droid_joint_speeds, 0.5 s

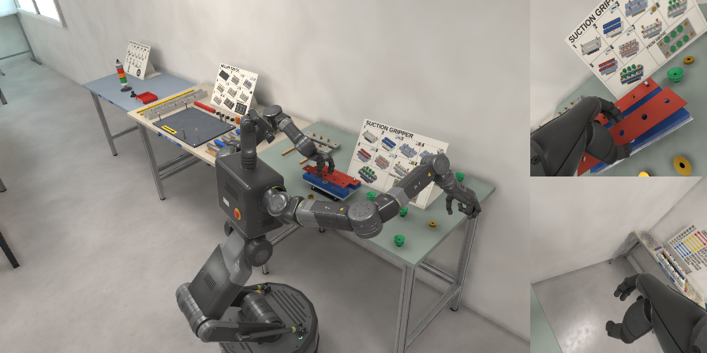R joints 132 68 -111 71 68 -84 52, 523 -608 1072, 0 0 -100, 60 -80 0, 46, tips 15 16 124, 23 77 125, 6 78 126, -10 40 66, -22 39 60. L joints 109 19 -90 121 68 -100 109, 416 12 963, 0 -1 -100, -98 -17 0, 41, tips 16 -18 125, 24 -74 126, 7 -73 126, -10 -41 60, -22 -40 55. Torso joints 225. Base. Camera -577 -1288 2066, 39 74 -55, 85 -52 -11

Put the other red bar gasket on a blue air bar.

[0.00, 0.00, 0.00, 0.00, 0.00, 0.00, 0.00, 0.52, 0.000, 0.000, 0.000, 0.000, 0.000, 0.000, 0.000, 0.000, 0.000, 0.000, 0.000, 0.000, 0.000, 0.000, 0.000, -0.02, 0.02, -0.02, 0.02, -0.04, 0.04, -0.04, 0.73, 0.000, 0.000, 0.000, 0.000, 0.000, 0.000, 0.000, 0.000, 0.000, 0.000, 0.000, 0.000, 0.000, 0.000, 0.000, 0.000, 0.000, 0.000, 0.000]
